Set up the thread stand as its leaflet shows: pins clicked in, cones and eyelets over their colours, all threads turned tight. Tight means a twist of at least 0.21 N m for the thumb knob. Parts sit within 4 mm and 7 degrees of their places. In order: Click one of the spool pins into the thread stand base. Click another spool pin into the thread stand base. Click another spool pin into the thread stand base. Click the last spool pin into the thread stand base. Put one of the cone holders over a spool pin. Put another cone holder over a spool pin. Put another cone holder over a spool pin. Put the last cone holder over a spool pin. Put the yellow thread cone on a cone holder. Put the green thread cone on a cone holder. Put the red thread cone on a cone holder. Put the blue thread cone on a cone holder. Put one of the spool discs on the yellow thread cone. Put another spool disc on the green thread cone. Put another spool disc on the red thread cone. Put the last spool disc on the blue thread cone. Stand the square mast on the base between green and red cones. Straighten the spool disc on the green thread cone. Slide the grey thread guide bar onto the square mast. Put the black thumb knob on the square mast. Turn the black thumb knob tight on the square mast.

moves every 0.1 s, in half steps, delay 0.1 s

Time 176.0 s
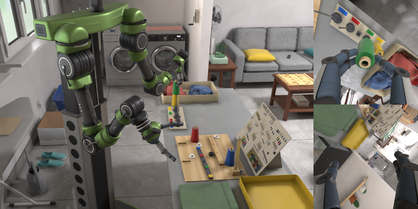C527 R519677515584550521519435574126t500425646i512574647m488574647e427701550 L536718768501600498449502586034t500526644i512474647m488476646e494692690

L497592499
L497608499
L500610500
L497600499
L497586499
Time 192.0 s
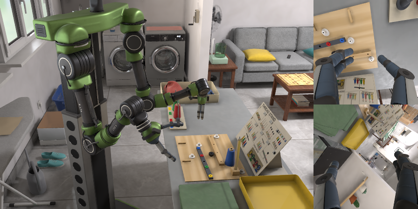C527 R519677514584550521519435574126t500425646i512574647m488574647e427701550 L572736678499600500523500597057t500538646i512463646m488464646e483701658

L562512384497518499500
L563512383497518499500
L564512385499518498500
L564512385499520498500
L562512386499520498500
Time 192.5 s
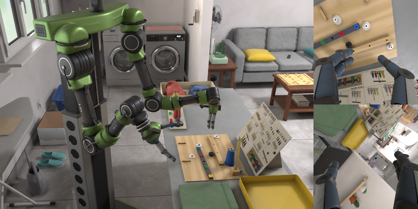C527 R519677514584550521519435574126t500425646i512574647m488574647e427701550 L586739653499600501537500593057t500538646i512463646m488464646e495699652

L562510386497518499500
L562512386497518499500
L562512386499518498500
L561518388499518498500
L555524396499516498500
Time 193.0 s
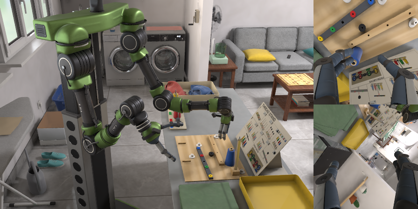C527 R519677514584550521519435574126t500425646i512574647m488574647e427701551 L600742627500600501549500587057t500538646i512463646m488464646e509692643

L541530422497512499500
L524532454
L510522480500504500500
hold
hold
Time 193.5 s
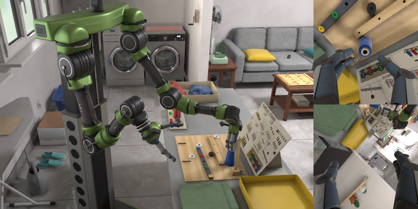C527 R519677514584550521519435574126t500425646i512574647m488574647e427701551 L607749614500600500555500583057t500538646i512463646m488464646e518685634

hold
hold
hold
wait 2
L496514501
L496532501
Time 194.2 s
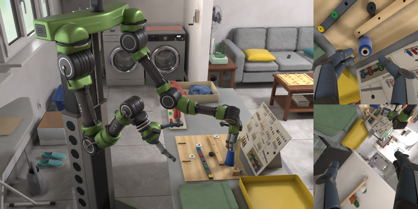C527 R519677514584550521519435574126t500425646i512574647m488574647e427701551 L607749614500600501556500583057t500538646i512463646m488464646e519685634

L496556501
L496566501
L496560501
L496544501
L498524501
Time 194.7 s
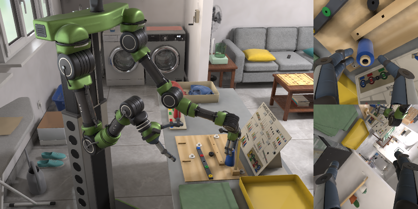C527 R519677514584550521519435574126t500425646i512574647m488574647e427701551 L607761614500600501556500583057t500538646i512463646m488464646e520683633

L498508501497500499500
hold
L496498501
hold
Lt500496500i500504500m500504500
Lt500488500i500512500m500512500
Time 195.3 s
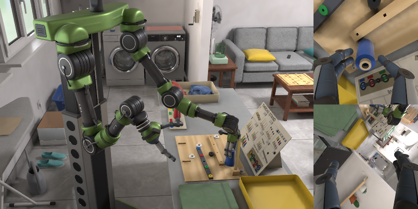C527 R519677514584549521519435574126t500425646i512574647m488574647e427701551 L607763614500600500556500583057t500538646i512463646m488464646e521683633

Lt500488500m500512500
Lt500498500i500501500m500501500
Lt500495498i500503499m500503499
Lt500490497i500507498m500507498
Lt500486496i500511498m500511498
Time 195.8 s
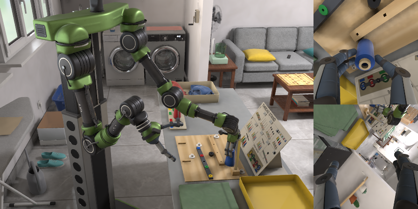C527 R519677514584550521519435574126t500425646i512574647m488574647e427701551 L607763614500600500556500583038t500527645i512472646m488473646e521683633

Lm500510498
Li500510498m500510498
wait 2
L498480501
L496462506
L481440530
L459430559500498500500
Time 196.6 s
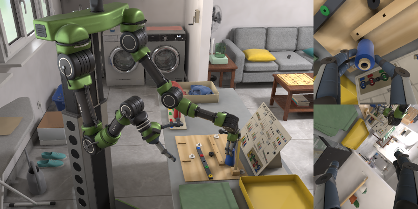C527 R519677514584550521519435574126t500425646i512574647m488574647e427701551 L607760614500600500556500583035t500526645i512473646m488474646e520684634

L439432587
L427440601500498500500
L424448611
L424452611502496499500
L426454610
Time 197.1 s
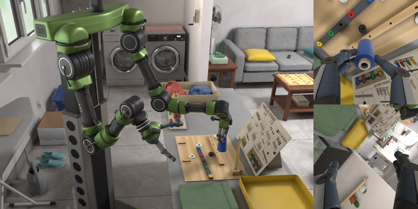C527 R519677514584549521519435574126t500425646i512574647m488574647e427701551 L595747631501600499555500584035t500526645i512473646m488474646e503695645

L425456608
L424456611501498502500
L424454611
L424454611501496502500
L424454611
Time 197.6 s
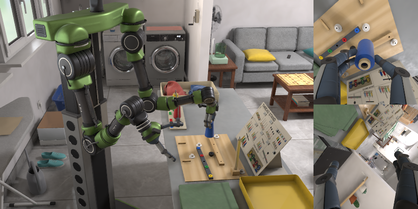C527 R519677514584549521519435574126t500425646i512574647m488574647e427701550 L580737656501600499553500585035t500526645i512473646m488474646e486701654

L424456611
L424456611502498499500
L424454611502498499500
L424454611502496499500
L424454611
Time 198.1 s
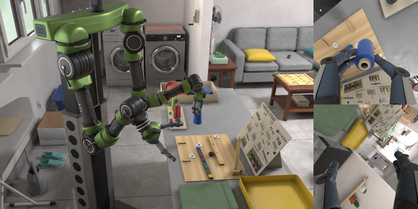C527 R519677514584549521519435574126t500425646i512574647m488574647e427701550 L563728680501600499551500586035t500526645i512473646m488474646e474702657

L423456609501496502500
L425454608
L425456608
L426460610502498499500
L428470605
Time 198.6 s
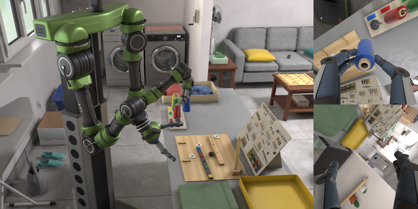C527 R519677514584549521519435574126t500425646i512574647m488574647e427701550 L548718704500600499549501587035t500526645i512473646m488474646e469702657

L442488583502498499500
L460506556501498502500
L477512527
L491508510
hold
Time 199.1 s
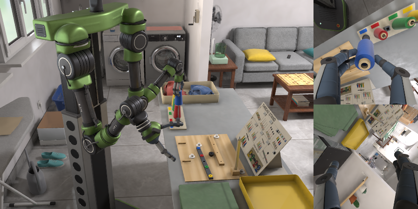C527 R519677515584550521519435574126t500425646i512574647m488574647e427701550 L537716720500600499548501588035t500526645i512473646m488474646e470702658

hold
hold
hold
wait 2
L501508502
L501520502498500501500
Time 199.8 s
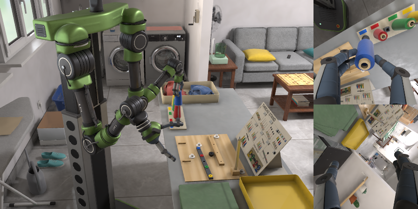C527 R519677514584550521519435574126t500425646i512574647m488574647e427701550 L537717720500600500548500588035t500526645i512473646m488474646e469702657

L501538502
L500552500
L498574501
L498592501
L498606501
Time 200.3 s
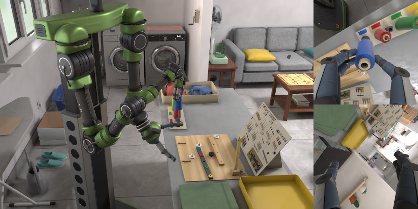C527 R519677514584550521519435574126t500425646i512574647m488574647e427701550 L537728721499600499548501588035t500526645i512473646m488474646e467702656

L497608499
L497598499
L497584499499500498500
L498560501
L497538499
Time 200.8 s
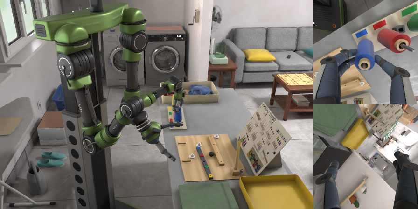C527 R519677514584550521519435574126t500425646i512574647m488574647e427701550 L537749721499600498548502588035t500526645i512473646m488474646e463702652

L497518499
hold
hold
hold
Lt500494499i500505499m500505499
Lt500499500i500501500m500501500
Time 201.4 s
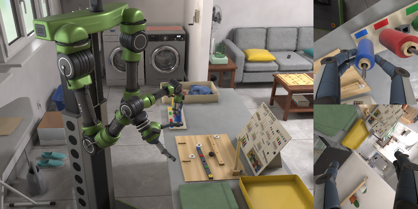C527 R519677514584550521519435574126t500425646i512574647m488574647e427701550 L537753720500600498548502588035t500526645i512473646m488474646e462702651

Lt500501500i500498500m500499500
Lt500503500i500497500m500497500
L498500501t500504500i500496500m500496500
Lt500507500i500494500m500493500
hold
Lt500504500
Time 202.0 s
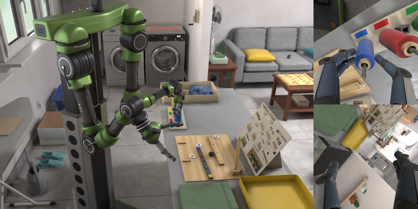C527 R519677514584550521519435574126t500425646i512574647m488574647e427701550 L537753720500600498548502588043t500530645i512469646m488470647e462702651

hold
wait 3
L498484501t500499500i500501500m500501500
L498464501t500496500i500503500m500504500
L498434501t500497500m500503500
L499414498t500497500
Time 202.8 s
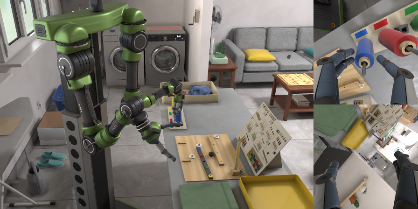C527 R519677514584550521519435574126t500425646i512574647m488574647e427701550 L537751721500600498548501588050t500534645i512466646m488467647e462702651

L503402484t500492499i500507499m500506499
L509408465t500498500i500502500m500502500
L519442432498498501500t500502500m500500501
L526480402498496501500t500504501m500498501
L527514383m500499500
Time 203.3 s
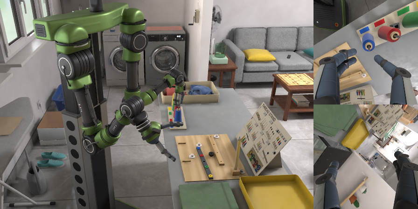C527 R519677514584550521519435574126t500425646i512574647m488574647e427701550 L539733715500600499548501588042t500529645i512471646m488470647e463702653

L524532378498496501500
L519542377
L517546378498496501500
L518548380
L518550380498496501500
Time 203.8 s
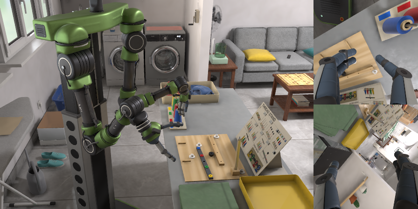C527 R519677514584550521519435574126t500425646i512574647m488574647e427701550 L544739689499600498545502589045t500532646i512470646m488470647e455701653

L518550380
L518548380498496501500
L518548380
L518548380497496499500
L518550380
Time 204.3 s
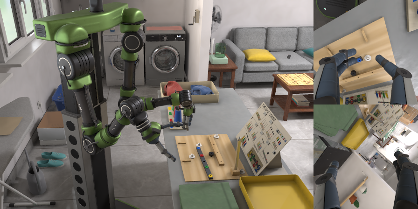C527 R519677514584550521519435574126t500425646i512574647m488574647e427701550 L548750663499600498543502590045t500532646i512470646m488470647e456702658

L518550380498496501500
L516556387
L515558397498496501500
L510554425
L505544454
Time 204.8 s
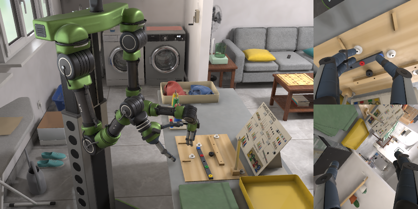C527 R519677514584550521519435574126t500425646i512574647m488574647e427701550 L552762637499600498541502591045t500532646i512470646m488470647e467702657

L502526480
L498512494
hold
hold
hold
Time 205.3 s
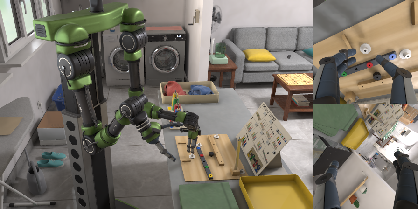C527 R519677514584549521519435574126t500425646i512574647m488574647e427701550 L553768631499600497540503592045t500532646i512470646m488470647e470702656

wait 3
L498510501t500491500i500508500m500505500
L498524501t500490500i500509500
L498540501t500495500i500505500m500505500
L498546501t500496500i500504500m500505500
L499542503498500501500m500505500
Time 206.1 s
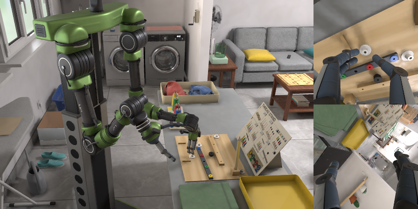C527 R519677514584549521519435574126t500425646i512574647m488574647e427701550 L553771631499600497540503592031t500524646i512477646m488474647e471702655

L499532503t500497499i500501500m500501500
L498518501t500493498i500505499m500504499
Lt500499500i500501500m500502500
Lt500502501
Lt500503501
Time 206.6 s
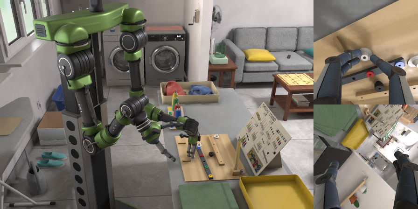C527 R519677514584550521519435574126t500425646i512574647m488574647e427701550 L553778631498600497540504592021t500518644i512481646m488479646e472702655

hold
Lt500496500i500503500m500504500
Lt500495500i500504500m500505500
Lt500495500i500504500m500505500
Lt500495500i500504500m500505500
Lt500496500i500504500m500505500
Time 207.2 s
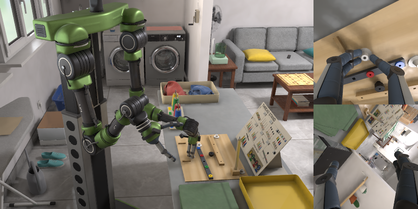C527 R519677514584550521519435574126t500425646i512574647m488574647e427701550 L553778631498600497540504592016t500517645i512483646m488484647e472702655

Li500504500
Lt500495498i500503499m500504499
Lt500487494i500509496m500509496
Lt500481490i500514494m500514493
Li500514494m500514493
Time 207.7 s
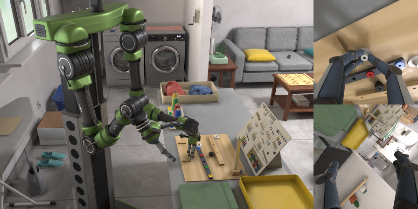C527 R519677514584549521519435574126t500425646i512574647m488574647e427701550 L553778631499600497540504592005t500511644i512488646m488489646e472702655

Lt500484492i500514494m500514494
hold
Lt500485493
Lt500488495i500512495m500512495
L499496503
L499484503
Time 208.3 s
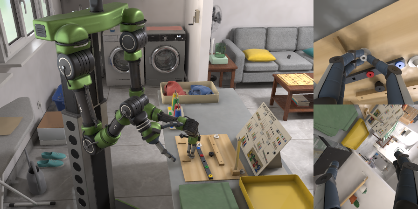C527 R519677514584549521519435574126t500425646i512574647m488574647e427701550 L553778631498600497540504592003t500509643i512488645m488490645e472702655

L499466509
L497446535
L498434568500498500500
L498436600500496500500
L498442617500494500500t500485493i500514494m500513494
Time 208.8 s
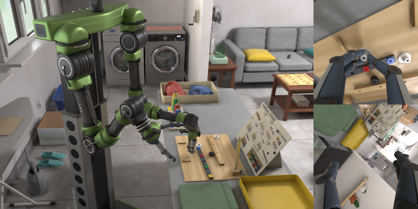C527 R519677514584549521519435574126t500425646i512574647m488574647e427701550 L553770636499600496540504592003t500510644i512489645m488490645e468702657

L499450625502494499500m500514494
L499452627502494499500
L500454629502494499500
L498456630502492499500
L496456628
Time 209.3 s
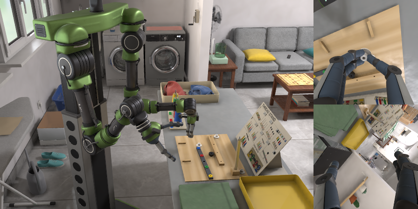C527 R519677514584549521519435574126t500425646i512574647m488574647e427701550 L553759662499600496536504593003t500510644i512489645m488490645e462702657

L496456628502494499500
L494456629502494499500
L492456630502494499500
L490458630502494499500
L487458629502494499500
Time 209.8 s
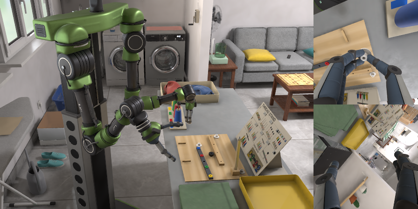C527 R519677514584549521519435574126t500425646i512574647m488574647e427701550 L553749690499600496531504595003t500510644i512489645m488490645e464702656

L487458629502494499500
L483460629503494501500
L481460629503492501500t500487495i500513495m500512495
L479462630t500486493i500514494m500513494
L478462628502494499500t500485493m500514494
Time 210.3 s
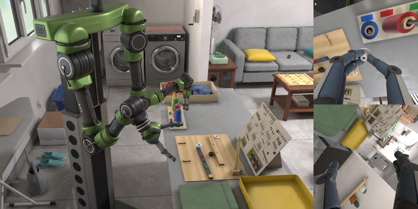C527 R519677514584549521519435574126t500425646i512574647m488574647e427701550 L550741718499600496527504596003t500510644i512489645m488490645e474702660

L477462629502494499500m500513494
L474462627500494500500t500486493i500513494
L472462628500494500500
L470464629502494499500
L468464627502494499500
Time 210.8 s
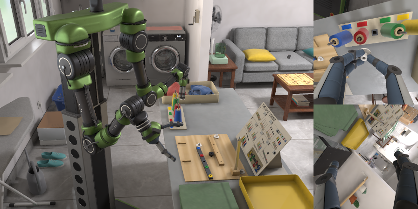C527 R519677514584550521519435574126t500425646i512574647m488574647e427701550 L546733746499600496522504597003t500510644i512489645m488490645e484700672

L468464627502494499500
L467464626502492499500
L466466624
L468468617500494500500
L473472594500496500500
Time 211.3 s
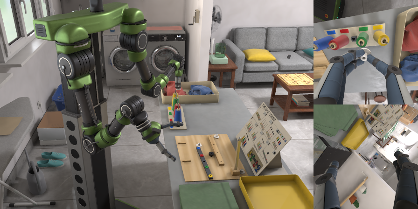C527 R519677515584550521519435574126t500425646i512574647m488574647e427701550 L539726774500600496518504598003t500510644i512489645m488490645e490693690

L480478566
L488488534503498501500
L494494515
hold
hold
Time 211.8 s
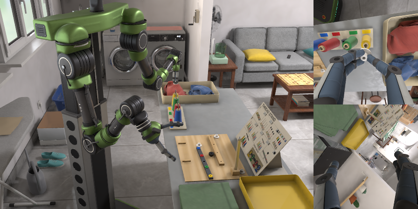C527 R519677515584550521519435574126t500425646i512574647m488574647e427701550 L536722788499600496515504599003t500510644i512489645m488490645e493688700

hold
L497498499
hold
hold
hold
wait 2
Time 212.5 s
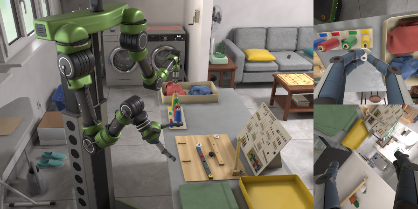C527 R519677515584550521519435574126t500425646i512574647m488574647e427701550 L536722788499600497515503599003t500510644i512489645m488490645e493688700

hold
L497498497
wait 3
L497512499
L498530501
L500550500503500501500
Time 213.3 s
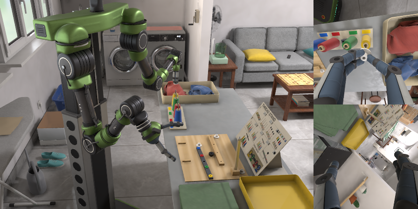C527 R519677515584550521519435574126t500425646i512574647m488574647e427701550 L536723788499600497515503599003t500510644i512489645m488490645e493688700

L500558500
L499554498504500501500
L499542498
L499530498502500499500t500487494i500514493
L497526499
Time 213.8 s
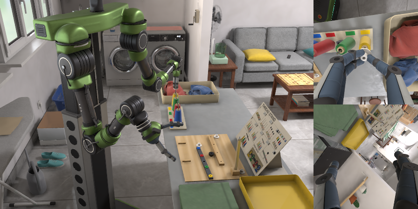C527 R519677515584550521519435574126t500425646i512574647m488574647e427701550 L536734788498600498515502599003t500510644i512489645m488490645e492690698

L496526499
L496526499
L497526499t500485493i500514493m500514493
L497522499
L497516499
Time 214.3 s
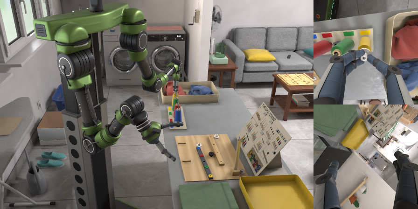C527 R519677515584550521519435574126t500425646i512574647m488574647e427701550 L536740788498600498515502599003t500510644i512489645m488490645e492690697

hold
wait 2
Lt500489495i500511495m500510495
Lt500496499i500504499m500504499
Lt500501500i500499500m500499500
Lt500502500i500498500m500498500
